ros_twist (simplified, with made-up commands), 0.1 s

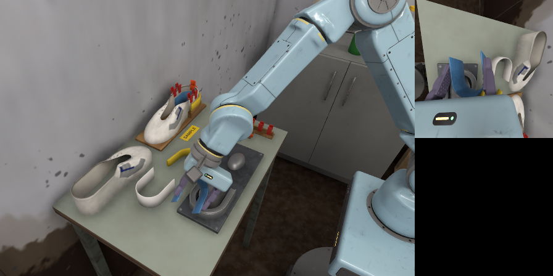R 537 313 136, 27 55 -79, 84 26 47, 57. Camera 322 631 638, 33 -66 -67, -87 -49 5

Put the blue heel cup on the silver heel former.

twist: {linear: {x: -0.029, y: -0.044, z: 0.023}, angular: {x: -0.87, y: -0.39, z: 1.41}}
gripper: {position: 0.055}
